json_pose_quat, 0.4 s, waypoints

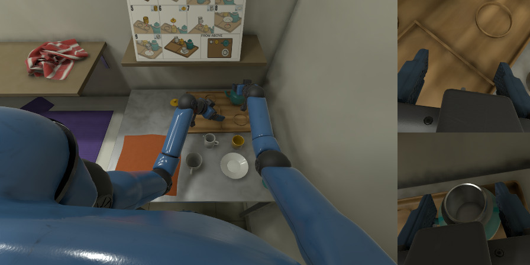R 829 28 123, 79 30 -54, 35 -94 0, 77. L 630 112 97, 55 -45 -71, -63 -78 0, 86. Base. Head 19 57. Camera 97 23 738, 51 18 -84, 32 -95 0
{"right": {"position": [0.829, 0.028, 0.123], "rotation": [0.085, -0.864, -0.157, -0.471], "gripper": 0.077}, "left": {"position": [0.630, 0.112, 0.097], "rotation": [0.129, 0.870, -0.308, 0.361], "gripper": 0.086}, "base": [0.000, 0.000, 0.000], "head": [0.331, 1.000]}

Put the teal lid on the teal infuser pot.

{"right": {"position": [0.717, -0.011, 0.137], "rotation": [0.171, -0.822, -0.230, -0.492]}, "left": {"rotation": [0.129, 0.870, -0.307, 0.362]}, "head": [0.329, 1.000]}
